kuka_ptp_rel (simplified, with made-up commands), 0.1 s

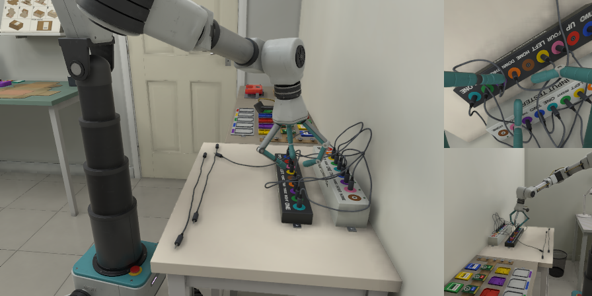R joints 67 30 -98 93 62 -63 31, 607 -65 68, 15 12 -98, 77 61 19, 47, tips 0 -30 168, 26 15 168, -26 15 168. Torso joints 515. Base. Camera 611 -817 426, -24 90 -38, 97 25 0

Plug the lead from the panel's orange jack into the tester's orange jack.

PTP_REL {A1 0.76, A2 -0.53, A3 0.12, A4 2.55, A5 0.18, A6 -2.75, A7 4.14}
GRIP(47.3)
